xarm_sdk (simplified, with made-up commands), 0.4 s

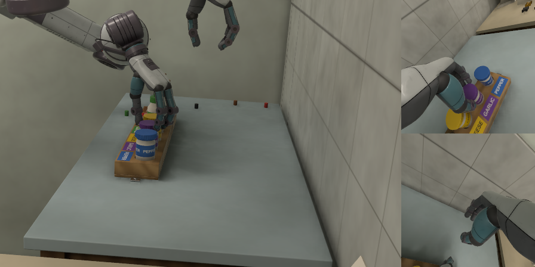R 778 68 337, 0 0 -100, 100 3 0, 46, tips 21 24 153, 34 91 154, 9 91 154. L 640 41 119, 0 -1 -100, -91 41 0, 52, tips 20 -21 154, 34 -93 155, 9 -94 155. Base. Camera 1040 -1432 554, -17 94 -29, 98 20 7
right.set_servo_cartesian([778.3, 68.2, 336.7, 179.9, 0.0, 91.5])
right.set_gripper_position(331)
right.move_thumb(21.0, 24.5, 153.3)
right.move_index(33.8, 90.8, 154.0)
right.move_middle(9.0, 91.5, 154.2)
left.set_servo_cartesian([639.5, 40.8, 119.2, -179.7, -0.2, -113.9])
left.set_gripper_position(372)
left.move_thumb(20.5, -20.6, 153.5)
left.move_index(34.3, -92.6, 154.8)
left.move_middle(9.4, -93.5, 154.5)
base.move(0.0, 0.0, 0.0)

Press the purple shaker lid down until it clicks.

right.set_servo_cartesian([778.1, 68.1, 336.9, 179.9, 0.0, 91.5])
right.set_gripper_position(330)
right.move_thumb(21.0, 24.5, 153.4)
right.move_middle(9.0, 91.2, 154.2)
left.set_servo_cartesian([639.5, 40.8, 120.2, -179.7, -0.3, -113.9])
left.set_gripper_position(433)
left.move_thumb(21.3, -17.8, 153.5)
left.move_index(34.3, -98.4, 154.8)
left.move_middle(9.4, -98.1, 154.5)
base.move(-0.2, 0.0, 0.0)
